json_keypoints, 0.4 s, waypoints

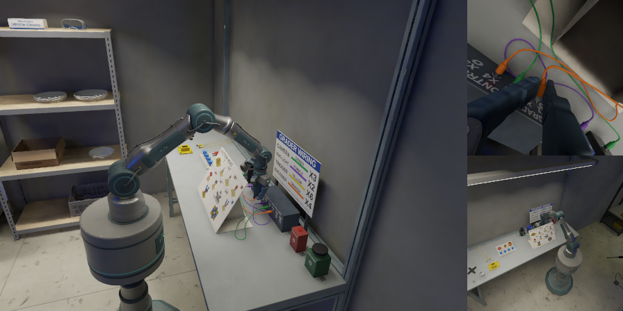R 628 226 96, -4 2 -100, -65 76 4, 11. Base. Camera 438 -1085 957, 4 90 -43, 100 -3 3
{"arm": {"points": [633.4, 223.9, 215.7, 638.5, 213.9, 95.2, 618.4, 237.7, 96.4]}, "base": [0.0, 0.0, 0.000]}

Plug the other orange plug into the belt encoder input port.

{"arm": {"points": [633.0, 224.4, 216.0, 634.5, 218.6, 95.7, 621.6, 233.8, 96.5]}, "base": [11.4, -40.8, -0.001]}
